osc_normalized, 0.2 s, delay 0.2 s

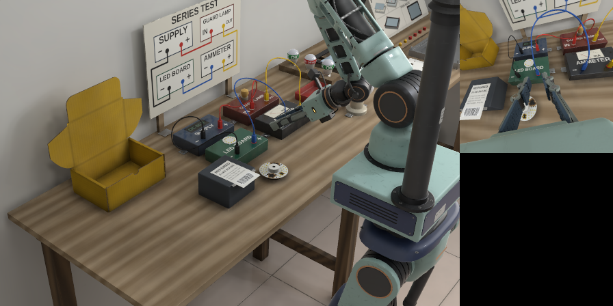R 454 -129 138, 77 14 -62, 17 -98 -1, 30. Base. Camera -503 1221 1090, 55 -64 -54, -76 -65 0

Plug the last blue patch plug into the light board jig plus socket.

[-0.014, -0.006, 0.024, 0.000, 0.000, 0.000, 0.57, 0.000, 0.000, 0.000]
